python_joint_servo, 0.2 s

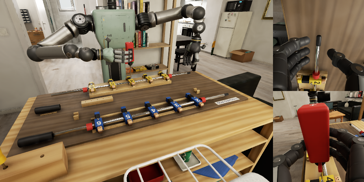R joints 36 59 -47 126 -25 21 154, 445 -8 215, 10 99 -8, 99 -10 -2, 35, tips 0 -28 145, 23 24 146, 0 25 146, -23 25 146. L joints 128 71 -128 106 -83 15 -59, 462 434 109, 0 -7 -100, 100 -2 0, 34, tips 0 27 145, 23 -25 146, 0 -25 147, -23 -25 146. Torso joints 671. Base. Camera 1250 -247 424, -83 29 -47, 34 94 -2
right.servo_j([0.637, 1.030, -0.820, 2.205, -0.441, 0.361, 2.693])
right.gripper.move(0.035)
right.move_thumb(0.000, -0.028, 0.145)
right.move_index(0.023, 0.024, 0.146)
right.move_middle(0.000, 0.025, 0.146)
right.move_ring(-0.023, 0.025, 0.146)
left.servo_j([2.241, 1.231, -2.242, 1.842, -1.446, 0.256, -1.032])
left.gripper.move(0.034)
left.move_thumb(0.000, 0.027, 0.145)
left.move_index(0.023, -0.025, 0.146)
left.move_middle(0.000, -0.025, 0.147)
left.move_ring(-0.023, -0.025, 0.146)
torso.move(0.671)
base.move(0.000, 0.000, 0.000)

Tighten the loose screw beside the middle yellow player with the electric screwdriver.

right.servo_j([0.662, 0.989, -0.824, 2.204, -0.458, 0.335, 2.705])
right.gripper.move(0.020)
right.move_thumb(0.000, 0.011, 0.127)
right.move_index(0.023, 0.000, 0.136)
right.move_middle(0.000, 0.000, 0.137)
right.move_ring(-0.023, 0.001, 0.138)
left.servo_j([2.241, 1.232, -2.242, 1.841, -1.446, 0.256, -1.033])
left.move_middle(0.000, -0.026, 0.147)
left.move_ring(-0.023, -0.026, 0.146)
